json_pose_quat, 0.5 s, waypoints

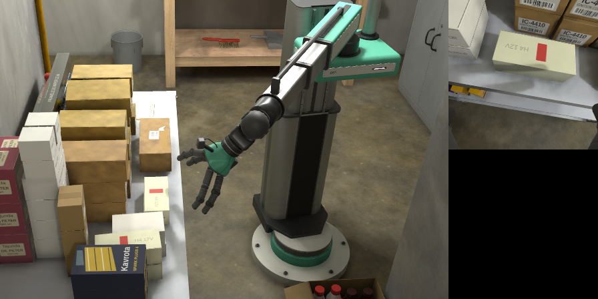R 664 -710 1036, -9 -66 -75, -99 -1 13, 126, tips 18 -92 134, 18 92 135, -18 92 135, -18 -92 135. Camera 1831 -974 1962, -79 24 -56, 26 96 4
{"arm": {"position": [0.664, -0.710, 1.036], "rotation": [0.289, 0.680, -0.640, 0.208], "gripper": 0.126, "thumb": [0.018, -0.092, 0.134], "index": [0.018, 0.092, 0.135], "middle": [-0.018, 0.092, 0.135], "ring": [-0.018, -0.092, 0.135]}}

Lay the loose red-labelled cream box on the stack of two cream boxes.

{"arm": {"position": [0.646, -0.732, 1.044], "rotation": [0.290, 0.600, -0.703, 0.247]}}
